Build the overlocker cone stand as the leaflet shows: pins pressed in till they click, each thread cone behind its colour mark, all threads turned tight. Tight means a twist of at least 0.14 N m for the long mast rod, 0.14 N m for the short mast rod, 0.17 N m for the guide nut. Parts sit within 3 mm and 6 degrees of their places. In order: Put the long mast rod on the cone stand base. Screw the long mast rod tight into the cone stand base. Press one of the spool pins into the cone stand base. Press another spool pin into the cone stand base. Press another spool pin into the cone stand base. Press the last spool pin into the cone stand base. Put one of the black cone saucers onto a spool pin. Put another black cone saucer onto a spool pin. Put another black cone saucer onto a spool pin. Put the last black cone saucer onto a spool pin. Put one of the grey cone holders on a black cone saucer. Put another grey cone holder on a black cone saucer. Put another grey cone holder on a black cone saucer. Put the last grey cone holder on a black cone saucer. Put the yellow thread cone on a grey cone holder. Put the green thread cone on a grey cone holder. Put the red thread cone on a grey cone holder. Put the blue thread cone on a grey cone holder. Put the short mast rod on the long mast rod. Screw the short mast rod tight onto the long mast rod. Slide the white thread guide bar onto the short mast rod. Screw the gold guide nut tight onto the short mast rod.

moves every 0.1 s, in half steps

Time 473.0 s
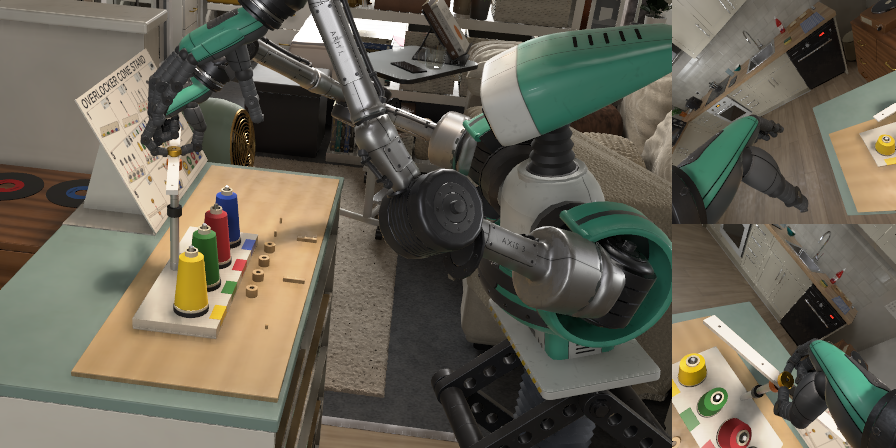C525 R442630584499600499404499471008t514530607i518562608m507545563r490542557l478541551e523620642 L468583499499600501599501515096t515512623i521394624m504394625r487393622l472396602e536601474

hold
hold
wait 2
R500500500500504500500
R500498500501508498500t506513493r500501499
R500498500501510498500
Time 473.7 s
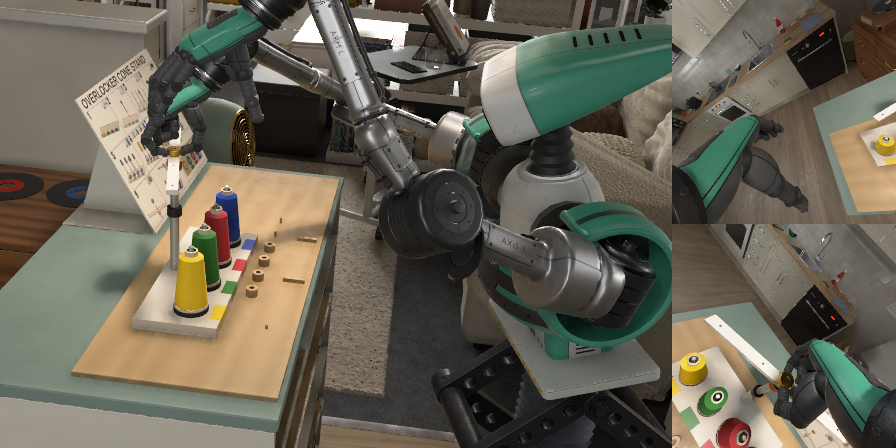C525 R442630584500600499404499471008t515530607i518562608m507545563r490542556l478542551e523620642 L468583499499600501599501515096t515512623i521394624m504394625r487393622l472396602e536601474

R500500500500510500500
R500500500500498500500
hold
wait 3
Rt504510496i502491496
Rt501503499i500497499
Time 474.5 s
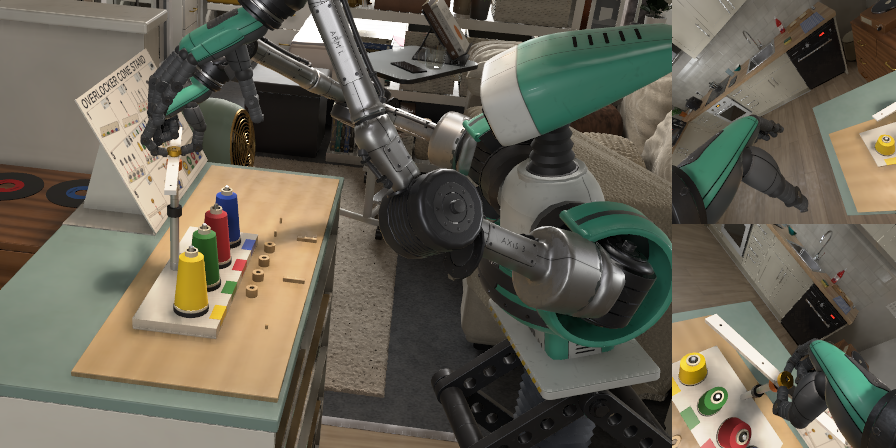C525 R442630584500600499404500471009t516530607i518563608m507545563r490543556l478542551e522620642 L468583499499600501599501515096t515512623i521394624m504394625r487393622l472396602e536601474

Rt500499500i500501500
Rt500498500
Rt500498500i500501500
Rt501497500i500502500
Rt500494501i499507500m500499502r500499502l500499501
Rt501492499i499508499m500499506r500498504l500498504
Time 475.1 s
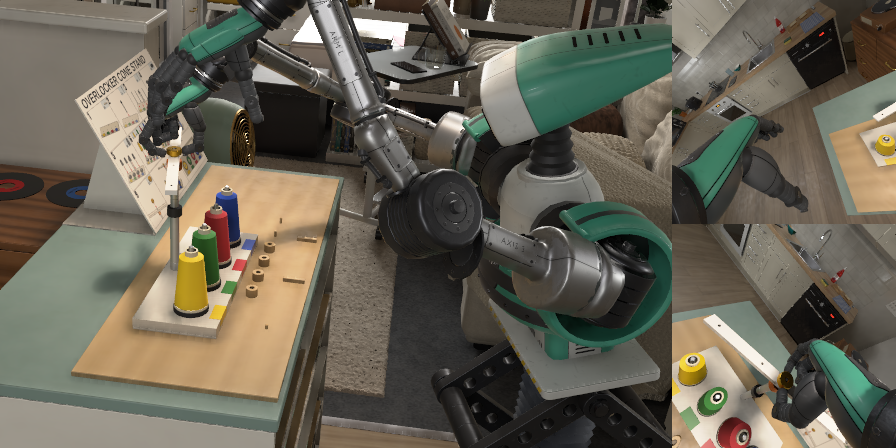C525 R442630584500600499404500471015t515525607i517567608m507544563r490543556l478542551e522620641 L467583499499600501599501515096t515512623i521394624m504394625r487393622l472396602e536601474

R501498498t501496499i499505499m500498507l501498506
Rt501500499i500501500m500499507r500499506l500500504
Rm500500505l500500502
Rm500501504r500500504l500500502
hold
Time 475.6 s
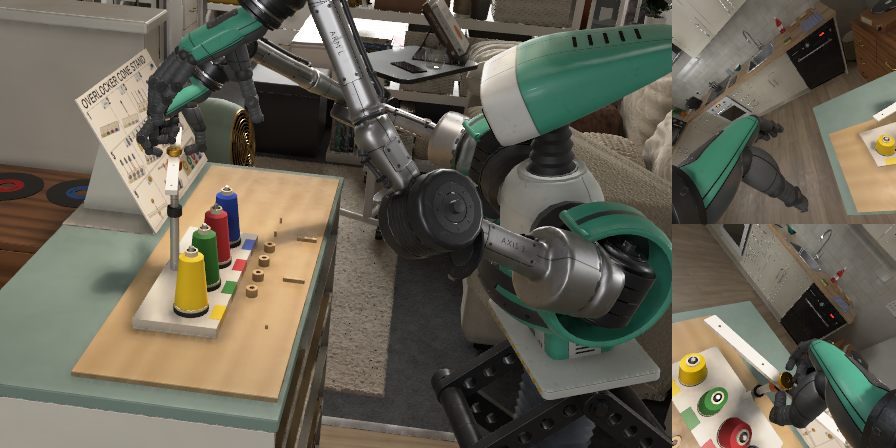C525 R442630584500600499404500471020t516522606i517571608m507543573r490541563l478540556e522620641 L467583499499600501599501515096t515512623i521394624m504394625r487393622l472396602e536601474

Rr500500502
Rl500500502
R502494501i500499500r500499502l501499502
R502476504l501500501
R500462513500502500500l501500501
R497470538500506500500
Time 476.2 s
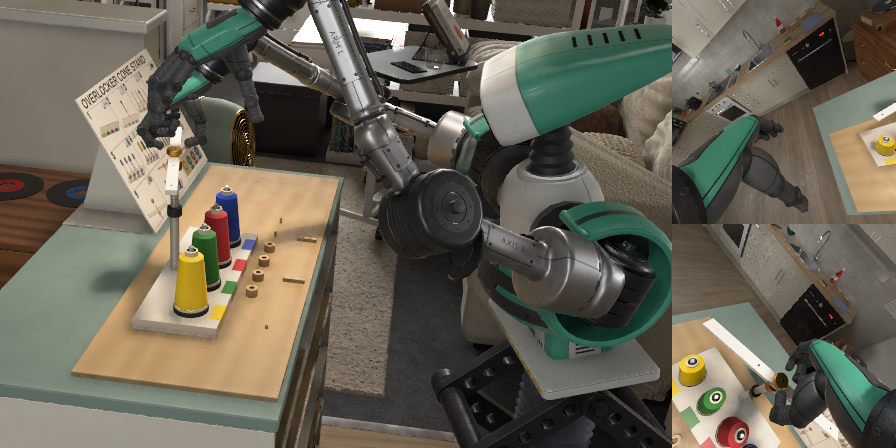C525 R442626585500600499404500472019t516522606i517571608m507544574r490540566l479539559e522618641 L467583499499600501599501515096t515512623i521394624m504394625r487393622l472396602e536601474

R493486565500510500500
R491498581500512500500
R491502584502512501500
R491502584502512501500
R491504578502512501500e519500527
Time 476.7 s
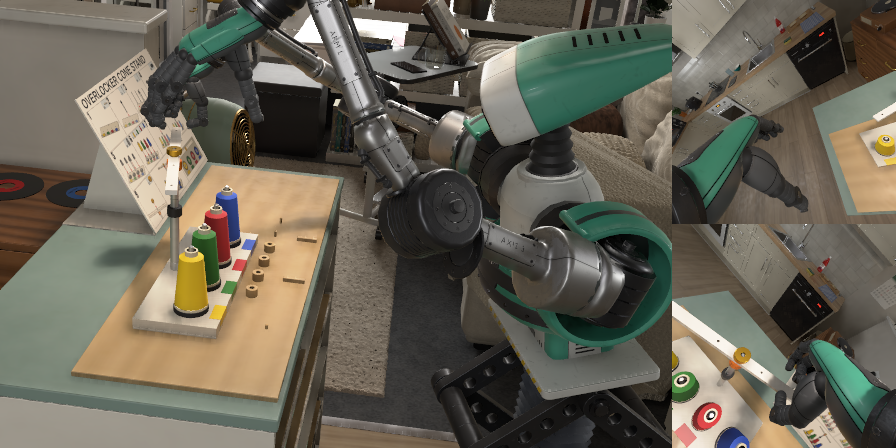C525 R440625604500600500402499482019t516522606i517570608m507544574r490540566l479539560e527619647 L467583499499600501599501515096t515512623i521394624m504394625r487393622l472396602e536601474

R494510561500510500500e517500523
R494516544500506500500
R497520523
R501528508
R502528501
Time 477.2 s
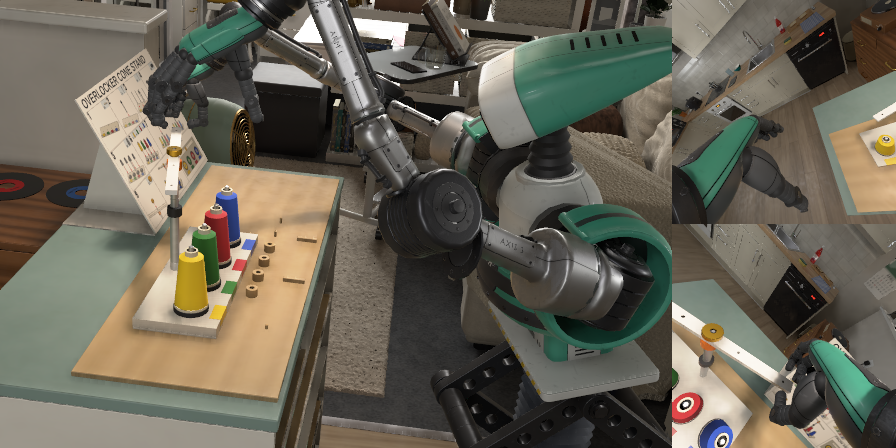C525 R439630614500600500401499486019t516522606i517570608m507544574r490540566l479539560e530621652 L468583499499600501599501515096t515512623i521394624m504394625r487393622l472396602e536601475

R502526501
R501516498
hold
hold
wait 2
R502500501
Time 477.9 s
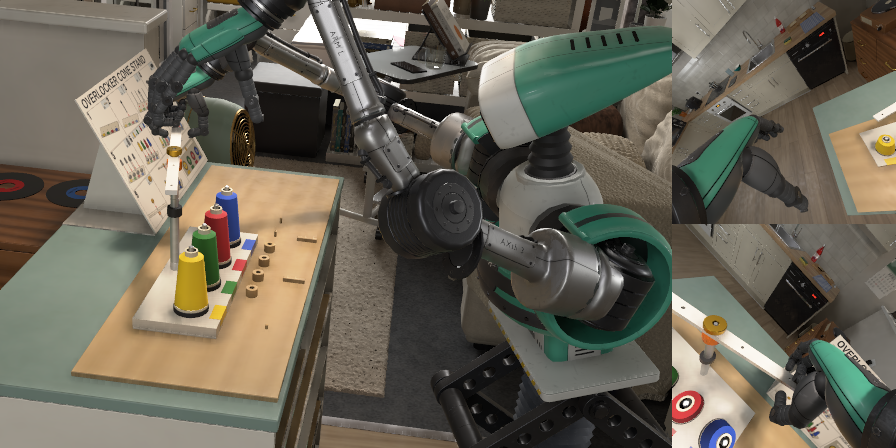C525 R439633614499600500401499486019t516522606i517570608m507544574r490540566l479539560e531623653 L468583499499600501599501515096t515512623i521394624m504394625r487393622l472396602e536601475

R506500502500502500500
R509498502
R509498502
hold
R506500499
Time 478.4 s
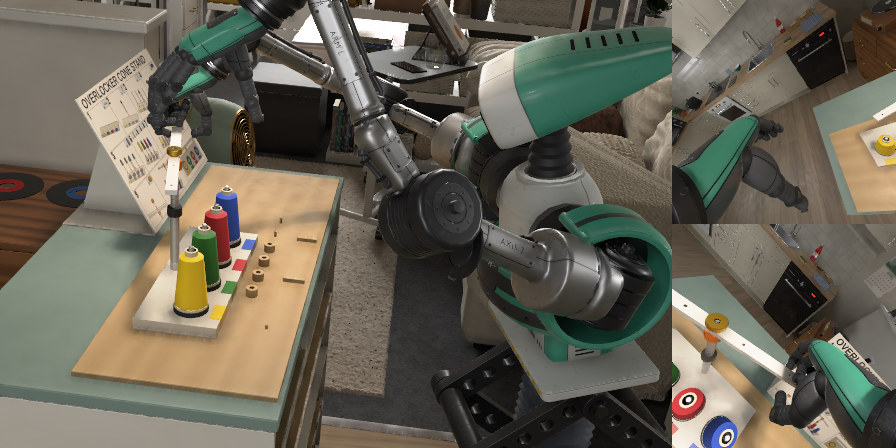C525 R441633615499600500401499487019t516522606i517571608m507544574r490540566l479539560e532623654 L468583499499600501599501515096t515512623i521394624m504394625r487393622l472396602e536601475

hold
R506498499500502500500
R504498501
R506498502500504500500
R507500500
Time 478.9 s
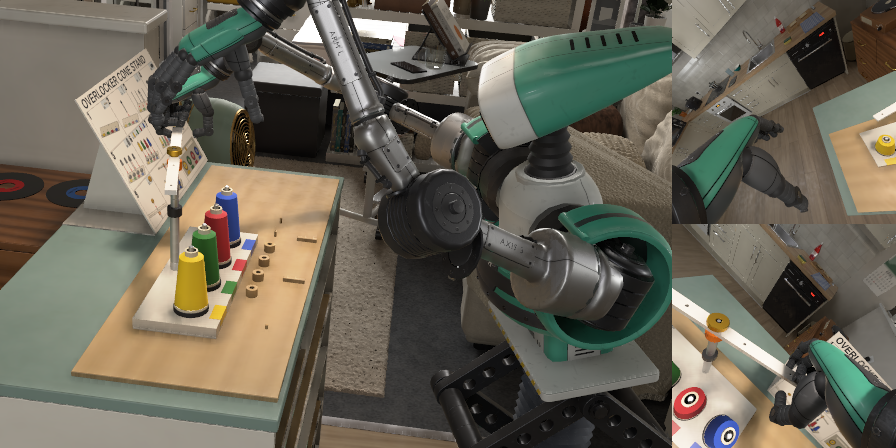C525 R442633615499600500401499489020t516522606i517572608m507544574r490540566l479539560e532623655 L467583499499600501599501515096t515512623i521394624m504394625r487393622l472396602e536601475

R506500499500504500500
R506500499i500499499
R506498499500504500500
R506498502i500498499
R506498502500504500500
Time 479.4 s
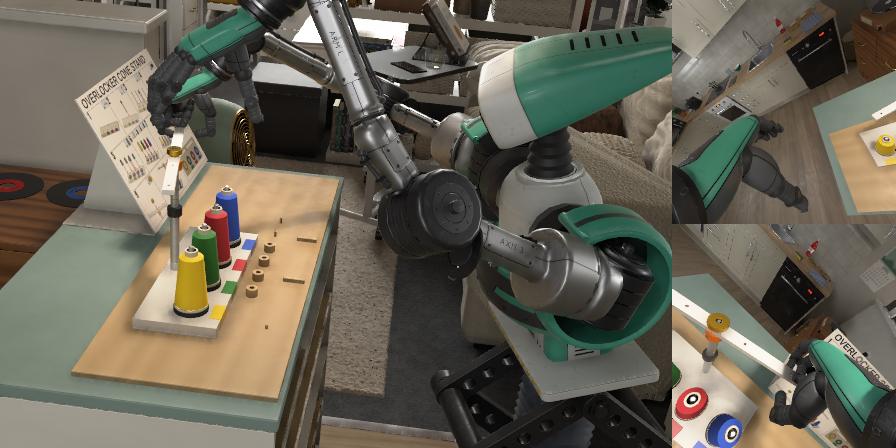C525 R443633615499600500400499492020t516522606i517572608m507544574r490540566l479539560e533623655 L467583499499600501599501515096t515512623i521394624m504394625r487393622l472396602e536601475

R506500499
R506500499500504500500
R506498499i500497500
R506498499500504500500
hold
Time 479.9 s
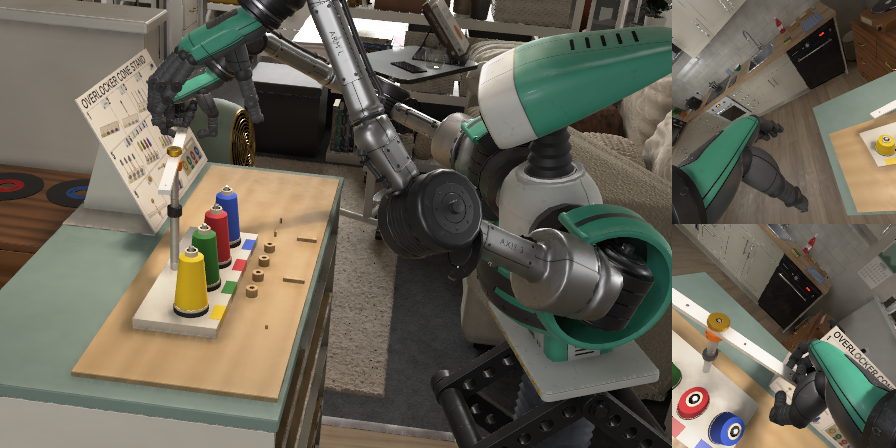C525 R444633614500600500400500495020t516522606i517571608m507544574r490540566l479539560e533623656 L467583499499600501599501515096t515512623i521394624m504394625r487393622l472396602e536601475

R504500501
hold
hold
Ri500498499
R503498500502502501500
R506498499502504501500
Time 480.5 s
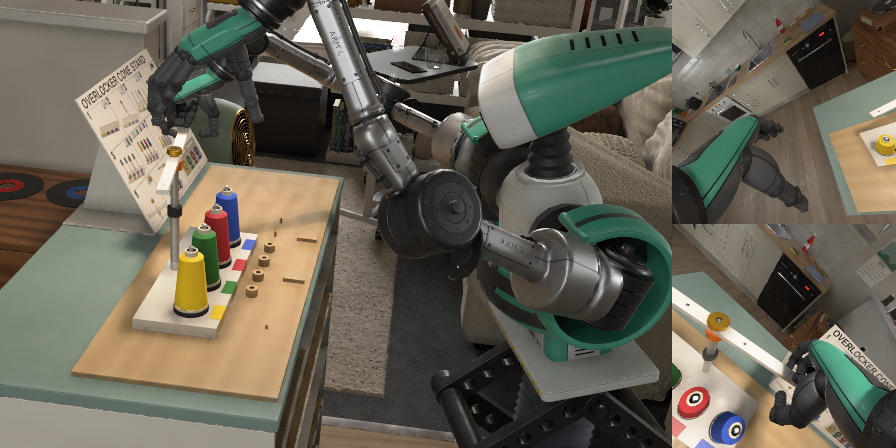C525 R444633615499600500400499496020t516522606i517571607m507544574r490540566l479539560e533623656 L467583499499600501599501515096t515512623i521394624m504394625r487393622l472396602e536601475

R507500500
R507500500500504500500
R507498500
R506498499500504500500
R506498499
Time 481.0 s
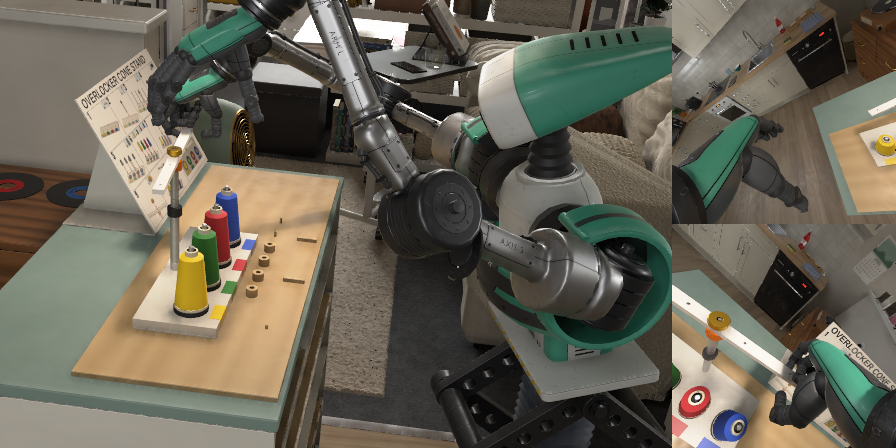C525 R445633615499600500400499499019t516522606i517571607m507544574r490540566l479539560e534623656 L467583499499600501599501515096t515512623i521394624m504394625r487393622l472396602e536601475

R506498499500504500500
hold
R506498499500504500500
R506500499i500499500
R506500499500502500500
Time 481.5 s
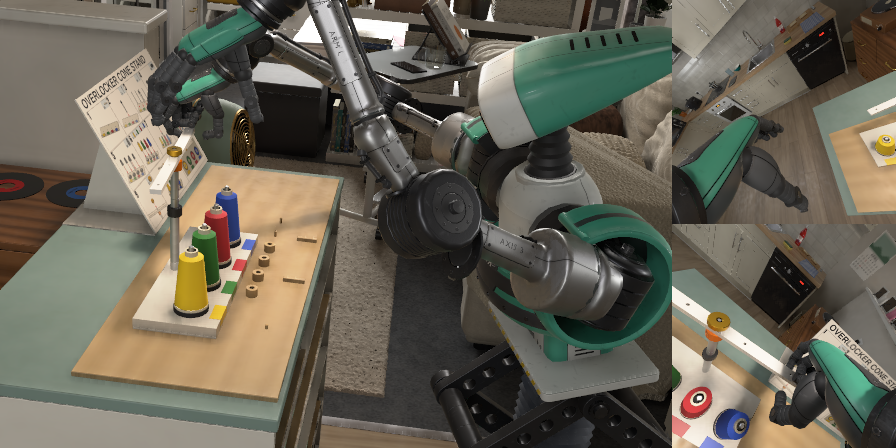C525 R446633614499600500400499502020t516522606i517571607m507544574r490540566l479539560e534623656 L467583499499600501599501515096t515512623i521394624m504394625r487393622l472396602e536601475

R506500499500504500500
R506498499
R506498499500504500500
R506498499
R506500499500502500500
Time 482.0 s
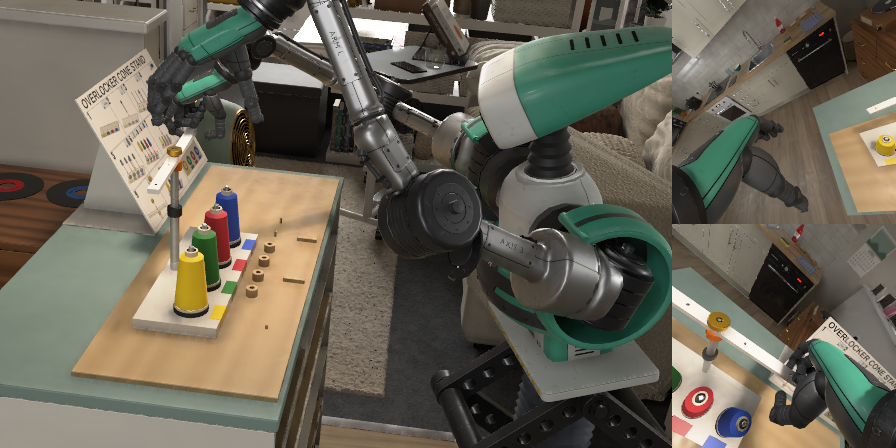C525 R447633614500600500400500505020t516522606i517571608m507544574r490540566l479539560e534623657 L467583499499600501599501515096t515512623i521394624m504394625r487393622l472396602e536601475

R506500499500504500500
R506500499
R506498499500504500500
hold
hold
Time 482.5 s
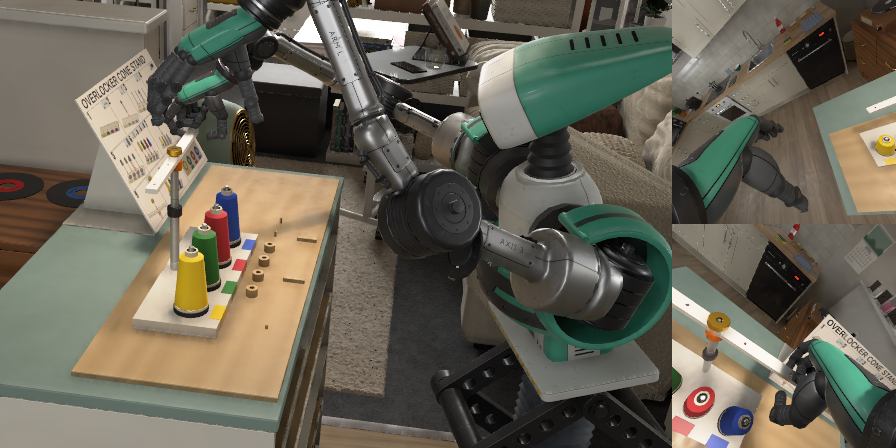C525 R448633614500600500400500508020t516522606i517572608m507544574r490540566l479539560e534623657 L467583499499600501599501515096t515512623i521394624m504394625r487393622l472396602e536601475

hold
R498494499
R494484498i500497499
R492466497
R494452488500498503500
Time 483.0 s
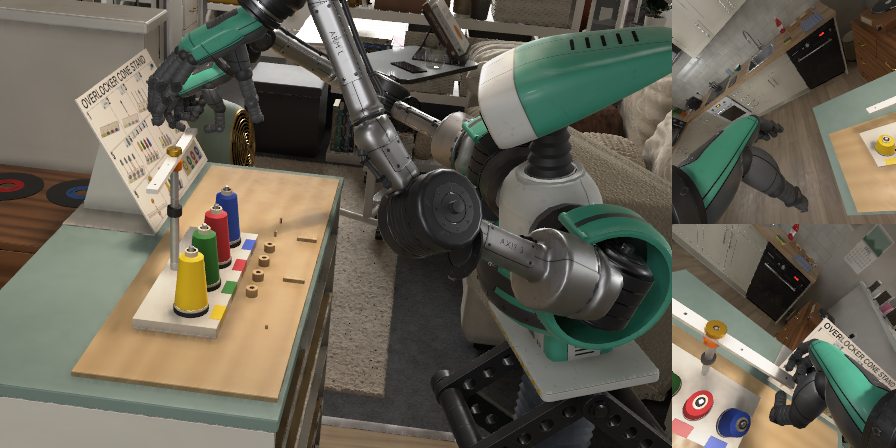C525 R447629614500600500400500508019t516522606i517569607m507544574r490540566l479539560e533622655 L467583499499600500599501515096t515512623i521394624m504394625r487393622l472396602e536601475

R493460462500486503500i500500501e483476477
R491478436500474500500i500501501
R490492417500468500500i500502500
R490502414500468500500
R487498415499468502500i500501500
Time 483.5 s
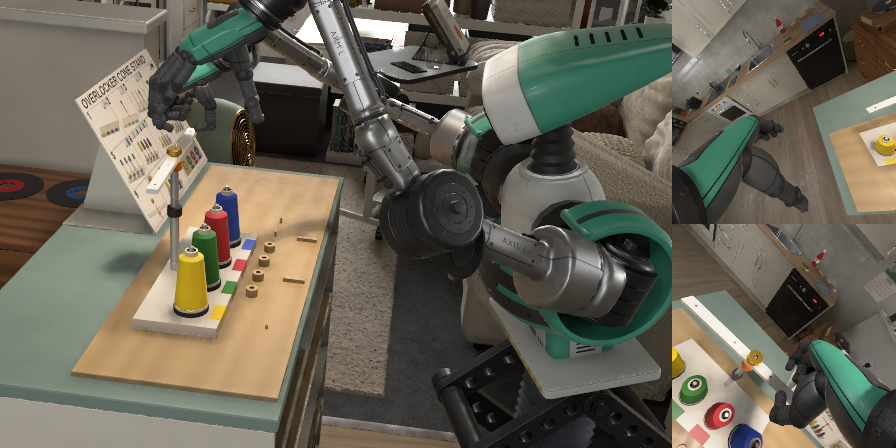C525 R444625596499600500401499485020t516522606i517571607m507544574r490540566l479539560e527618647 L468583499499600501599501515096t515512623i521394624m504394625r487393622l472396602e536601474

R489498419499470502500
R494504438499478502500
R497514460499486502500
R499522482
R499526494500498500500
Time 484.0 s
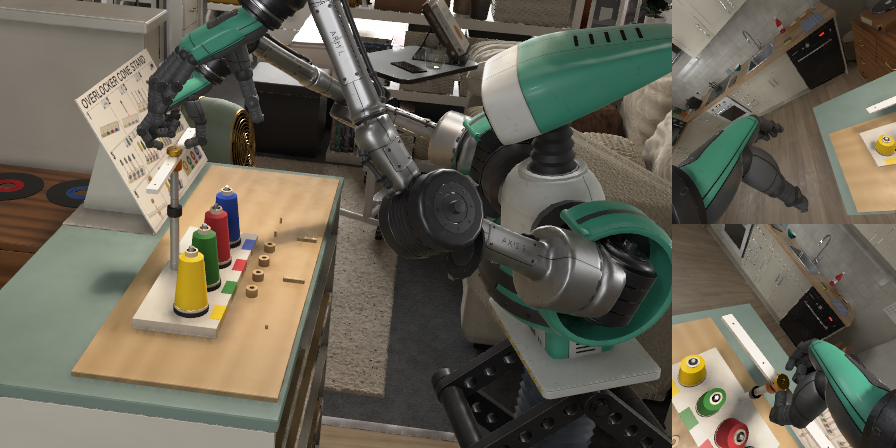C525 R442628583499600500405499470020t516522606i517571608m507544574r490540566l479539560e522620641 L468583499499600501599501515096t515512623i521394624m504394625r487393622l472396602e536601474

R499518502
hold
R503498500
R503498500
hold
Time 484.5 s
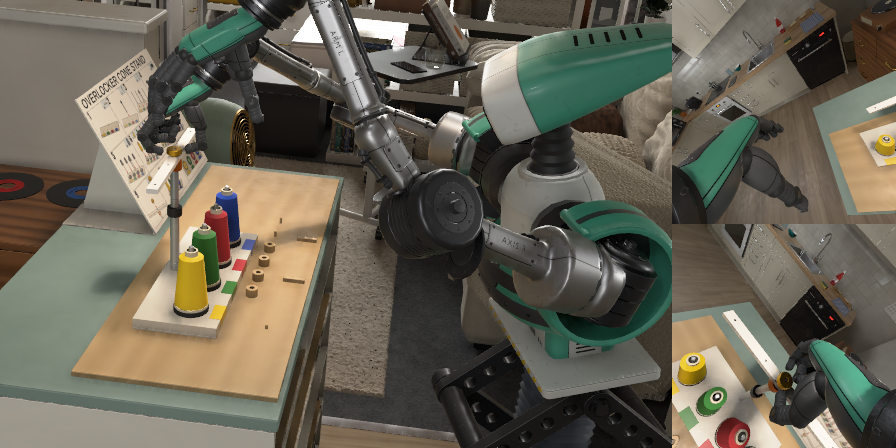C525 R442629584499600500405499470020t516522606i517571608m507544574r490540566l479539560e522621641 L468583499499600501599501515096t515512623i521394624m504394625r487393622l472396602e536601474

R500502500
R500504500498500499500
hold
hold
hold
Rt501505500i500495500
